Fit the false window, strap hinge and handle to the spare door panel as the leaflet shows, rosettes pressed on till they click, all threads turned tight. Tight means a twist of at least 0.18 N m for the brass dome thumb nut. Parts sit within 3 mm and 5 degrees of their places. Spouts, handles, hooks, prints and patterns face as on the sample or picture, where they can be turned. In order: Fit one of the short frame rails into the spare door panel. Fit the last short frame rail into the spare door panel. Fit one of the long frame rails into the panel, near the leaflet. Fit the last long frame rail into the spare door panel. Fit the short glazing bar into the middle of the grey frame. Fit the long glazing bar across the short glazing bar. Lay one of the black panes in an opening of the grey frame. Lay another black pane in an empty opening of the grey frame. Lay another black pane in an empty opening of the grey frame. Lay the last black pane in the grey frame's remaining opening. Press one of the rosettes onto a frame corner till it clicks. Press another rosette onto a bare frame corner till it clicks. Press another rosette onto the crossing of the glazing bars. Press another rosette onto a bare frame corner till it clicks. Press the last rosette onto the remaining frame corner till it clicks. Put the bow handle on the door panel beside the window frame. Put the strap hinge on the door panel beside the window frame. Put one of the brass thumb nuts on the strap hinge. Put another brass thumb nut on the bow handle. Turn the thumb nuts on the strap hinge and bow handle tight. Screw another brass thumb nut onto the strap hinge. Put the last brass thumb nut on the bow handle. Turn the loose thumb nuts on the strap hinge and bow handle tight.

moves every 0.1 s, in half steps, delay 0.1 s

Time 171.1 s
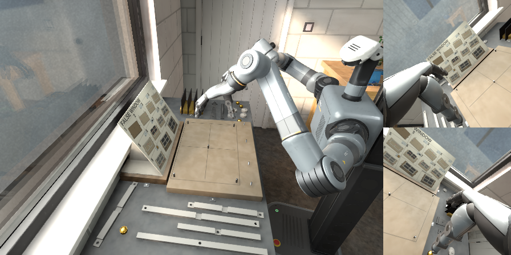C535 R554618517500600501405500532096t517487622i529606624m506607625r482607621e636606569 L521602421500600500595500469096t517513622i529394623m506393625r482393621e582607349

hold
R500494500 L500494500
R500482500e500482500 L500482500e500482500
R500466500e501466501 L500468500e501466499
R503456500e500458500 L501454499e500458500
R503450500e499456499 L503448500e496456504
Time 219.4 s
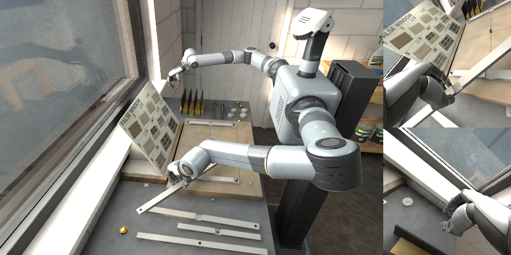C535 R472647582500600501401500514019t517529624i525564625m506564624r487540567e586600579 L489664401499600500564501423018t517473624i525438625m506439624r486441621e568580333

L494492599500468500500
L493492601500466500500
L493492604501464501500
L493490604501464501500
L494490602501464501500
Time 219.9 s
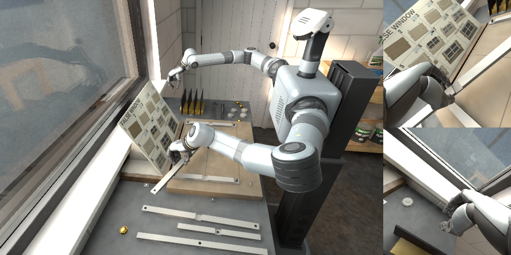C535 R471647582500600501401500514019t517529624i525564625m506564624r487540567e586600579 L487662429499600500585501447018t517473624i525438625m506439624r486441621e550590342

L494488605501464501500
L494496602500466500500e414532587
L494512599500468500500e423530598
Re500492500 L497524578501474501500
L500532551501484501500e469532558
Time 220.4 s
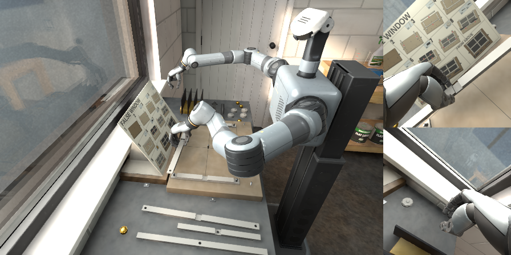C535 R472647582500600500401500514019t517529624i525564625m506564624r487540567e586599579 L486663457499600500597501477018t517473624i525438625m506439624r486441621e529599365

R501494499 L500530524500492500500
L502526504
R500496497 L501512499501500501500
R500498500 L500506500
hold
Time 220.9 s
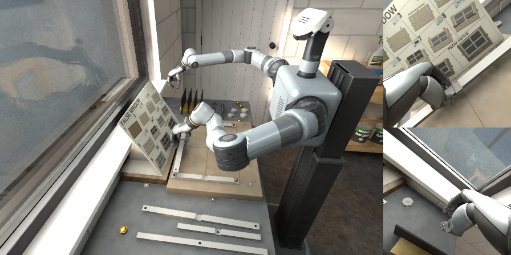C535 R472646582500600501401500514019t517529624i525564625m506564624r487540567e586598579 L486669462499600500598501483018t517473624i525438625m506439624r486441621e527604369

hold
Lt502468488r500506497
L501498499
hold
hold
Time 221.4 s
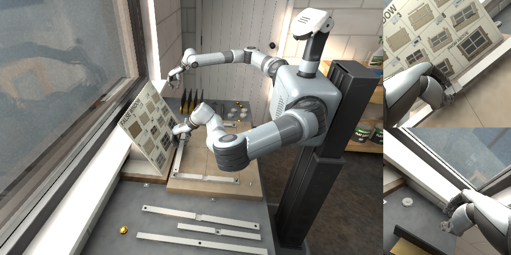C535 R472646582500600500401500514019t517529624i525564625m506564624r487540567e586598579 L485669462499600500598501482018t516473624i525438625m506439624r486441621e527604369

L499504499501504501500t503468488r500505498
L497508497501508501500
L497506497503506500500
hold
hold
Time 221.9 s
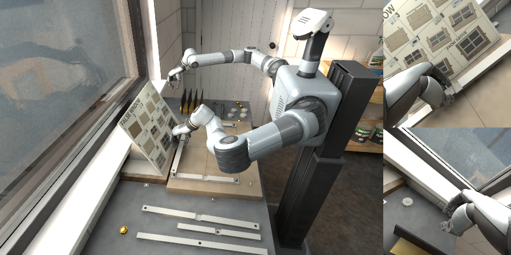C535 R472646582500600500401500514019t517529624i525564625m506564624r487540567e586598579 L485670462498600502598502479018t516473624i525438625m506439624r486440621e528604367

hold
hold
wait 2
L500502500500498500500
L500504500503498500500
L500506500
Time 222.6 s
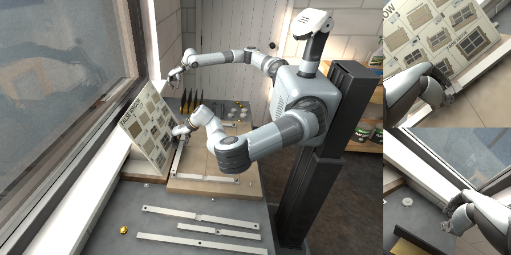C535 R472646582500600500401500514019t517529624i525564625m506564624r487540567e586598579 L485671462498600502598502479018t516473624i525438625m506439624r486440621e528605367

L500508500
L500512500
L501512501
L501510501
L499508501
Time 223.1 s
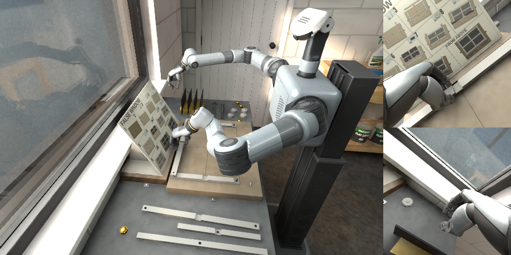C535 R472646582500600500401500514019t517529624i525564625m506564624r487540567e586598579 L485673462498600503598502480018t516473624i525438625m506439624r486440621e528606368

L497506500
L499504499
L499506499
L500508500
hold
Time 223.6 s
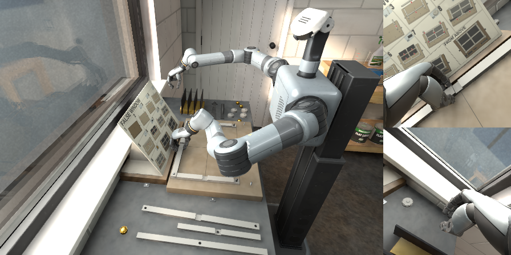C535 R472646582500600500401500514019t517529624i525564625m506564624r487540567e586598579 L485675462498600503598502479018t516473624i525438625m506439624r486440621e528608368

hold
L503502500500498500500t502476492i499513495m500506497r500503499
L504502498500496500500t501492498i500505499m500502499r500501500
L504500498500494500500t500501500i500499500m500499500r500499500
L503496500t500501500i500499500m500499500
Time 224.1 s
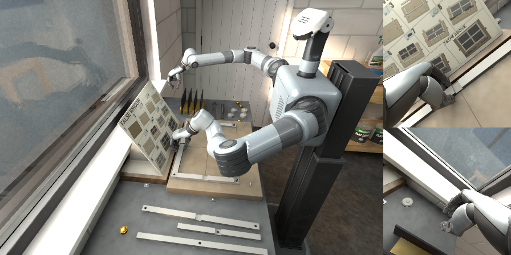C535 R472646582500600500401500514019t517529624i525564625m506564624r487540567e586598579 L485675462498600503598502482020t516474624i525437625m506438625r486439621e528608368

L503476500500498500500t500502500i500498500m500499500r500499499
L503454500t500502500i500498500m500498500r500498500
L503444500t500505500i501495500m500494500r499493500e497466497
L503446497500498500500t500503500i501494500r499492500
L509462475500488500500t501501500m500495500
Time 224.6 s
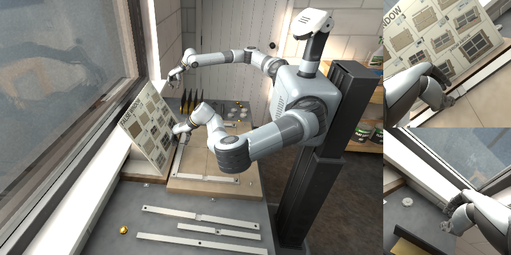C535 R472646582500600500401500514019t517529624i525564625m506564624r487540567e586598579 L486664462498600503599502484030t516478624i525432625m506432625r486432621e528602367

L513478453499476499500t501499500i500498500r500497500
L515490438499470499500
L516498431500468500500t500499500
L515502430500464500500e521492468
R500500500 L510502431497464500500e518490474
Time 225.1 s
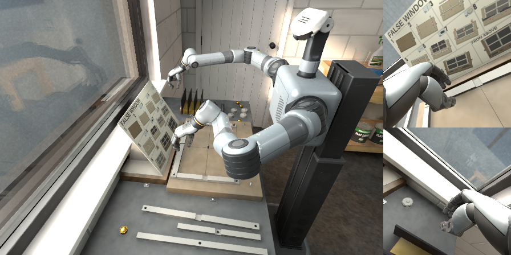C535 R472646582500600500401500514019t517529624i525564625m506564624r487540567e586598579 L490662445498600502599502512031t517477624i526430625m506430625r485430621e533600358

L506504430497466500500e518492474
L503506430499466499500
L499506432499464499500
L496506432499464499500
L492508434499466499500
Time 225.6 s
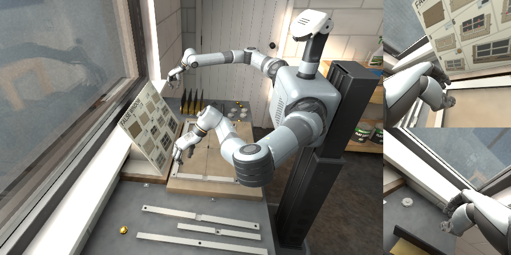C535 R471646582500600500401500514019t517529624i525564625m506564624r487540567e586599579 L490663426498600500589502545031t517477624i526430625m506430625r485430621e539599351

L488508433500466500500
L485508433500464500500e513492485
L481510434499464499500
L478510435499466499500
L477512436499466499500
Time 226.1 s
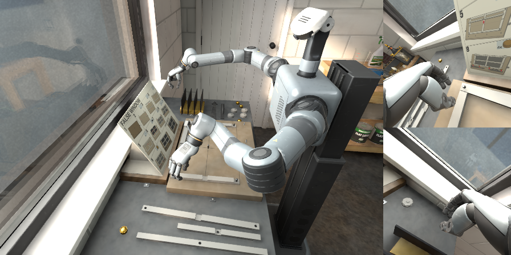C535 R472647582500600500401500514019t517529624i525564625m506564624r487540567e586598579 L486666407499600499570501572031t517477624i526430625m506430625r485430621e544598346

L471512436499464499500
L467512435500464500500
L465512437500466500500
L463514437499466499500e492500506
L458516439497466500500
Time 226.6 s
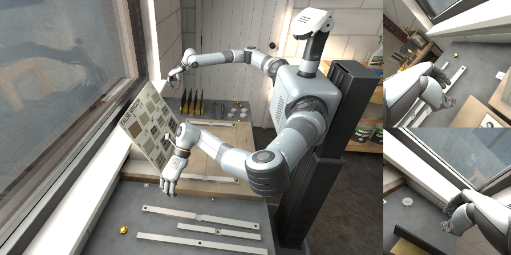C535 R472646582500600501401500514019t517529624i525564625m506564624r487540567e586599579 L477669389500600499542501591031t517477624i526430625m506430625r485430621e544598346

L454518440499466501500
L462522455500474500500
L473522467500482500500
L488514484500490500500
hold
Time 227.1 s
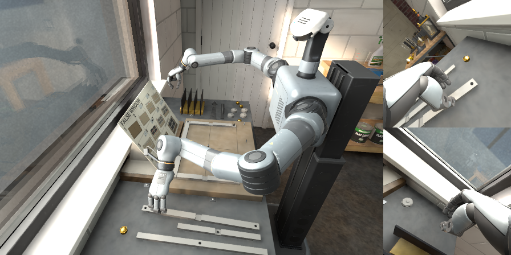C535 R471646582500600501401500514019t517529624i525564625m506564624r487540567e586599579 L468675378501600498521501598031t517477624i526430625m506430625r485430621e541602349

hold
hold
hold
L499500499 B497500500
B486500500
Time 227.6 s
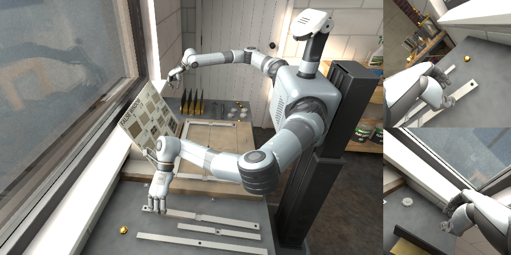C535 R472647582500600500401500514019t517529624i525564625m506564624r487540567e586599579 L468675378501600498521502598031t517477624i526430625m506430625r485430621e542602349

B471500500
B457500500
B448500499
B444500499
B443500499
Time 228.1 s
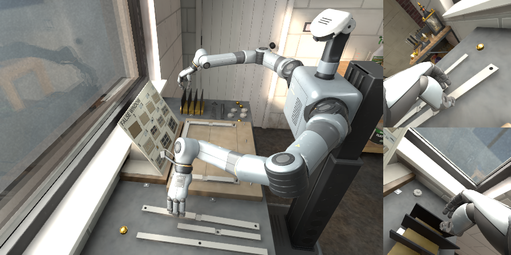C535 R496646579500600501401500514019t517529624i525564625m506564624r487540567e610599576 L492674375501600498521502598031t517477624i526430625m506430625r485430621e565602346

B448500499
R493506502500500500500 B457500499
B469500500
B482500500
hold
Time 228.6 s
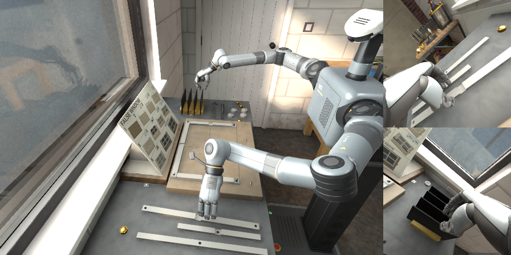C535 R518646577499600501401499514019t517529624i525564625m506564624r487540567e631599573 L513674373500600498521502598031t517477624i526430625m506430625r485430621e586602343

hold
hold
hold
L506496500
hold
